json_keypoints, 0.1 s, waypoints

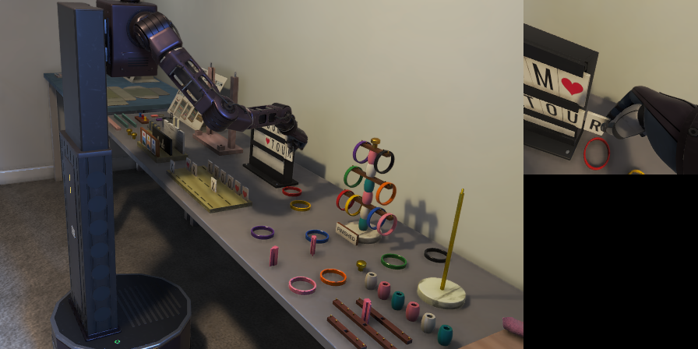R 577 -210 151, 7 37 -93, 99 -14 2, 0, tips 13 33 105, 14 45 105, 6 37 55, -9 35 49, -18 34 45. Base. Camera -499 -1739 738, 49 80 -35, 86 -51 6
{"arm": {"points": [568.7, -253.9, 262.4, 567.3, -208.5, 150.9, 587.1, -211.3, 151.3], "thumb": [12.7, 32.6, 104.6], "index": [13.7, 44.7, 105.5], "middle": [5.7, 37.3, 54.7], "ring": [-8.6, 35.4, 48.6], "little": [-18.1, 33.8, 44.5]}, "base": [0.0, 0.0, 0.000]}

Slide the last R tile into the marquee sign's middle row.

{"arm": {"points": [568.8, -235.7, 262.5, 565.8, -190.5, 150.9, 586.7, -193.4, 151.2], "thumb": [12.7, 40.8, 101.7], "index": [14.7, 37.8, 102.9], "middle": [5.7, 36.8, 55.1], "ring": [-8.9, 34.8, 49.2], "little": [-17.7, 33.3, 45.3]}, "base": [0.1, 0.7, 0.001]}
